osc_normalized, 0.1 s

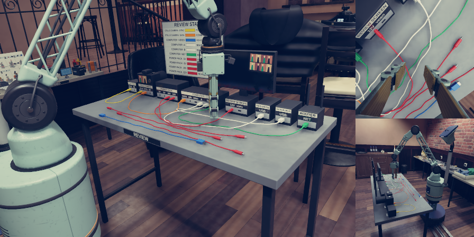R 642 -226 73, 1 3 -100, -78 -63 -3, 56. Base. Camera -251 -874 466, 67 65 -36, 67 -74 -8

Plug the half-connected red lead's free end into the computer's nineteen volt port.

[-0.039, -0.166, -0.005, 0.007, 0.011, -0.095, 0.37, 0.000, 0.000, 0.000]
